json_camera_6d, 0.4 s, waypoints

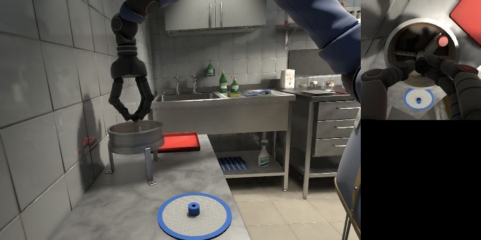R -151 -21 704, 5 97 22, 83 -16 53, 17, tips 0 -21 176, 15 18 178, -15 19 178. Camera 1147, -5 -97 -22
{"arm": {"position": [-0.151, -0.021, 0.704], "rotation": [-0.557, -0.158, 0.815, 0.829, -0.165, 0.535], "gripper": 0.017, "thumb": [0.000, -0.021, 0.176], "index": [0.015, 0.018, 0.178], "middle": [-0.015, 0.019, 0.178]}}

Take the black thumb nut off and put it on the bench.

{"arm": {"position": [-0.148, -0.024, 0.702], "rotation": [-0.992, 0.027, 0.120, 0.111, -0.224, 0.968], "gripper": 0.002, "thumb": [0.000, -0.004, 0.168], "index": [0.015, 0.005, 0.173], "middle": [-0.015, 0.005, 0.173]}}
